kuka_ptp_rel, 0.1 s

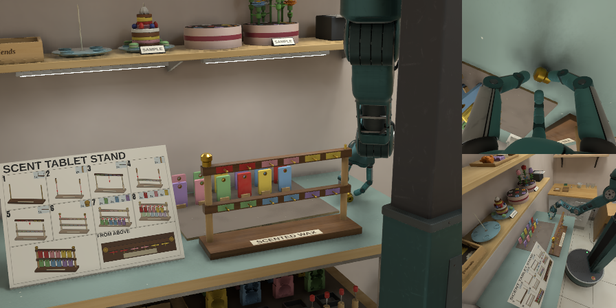R joints 51 34 55 38 -54 143, 498 -366 43, 22 15 -96, -91 39 -15, 37, tips 0 -27 153, 23 13 153, -23 13 153. Torso joints 704. Base. Camera -740 882 667, 80 -53 -28, -55 -83 -3

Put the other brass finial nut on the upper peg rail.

PTP_REL {A1 0.08, A2 0.12, A3 -1.98, A4 1.47, A5 1.46, A6 -2.16}
GRIP(36.6)
SET_index({index_x -1.6, index_y -0.9, index_z 0.0})
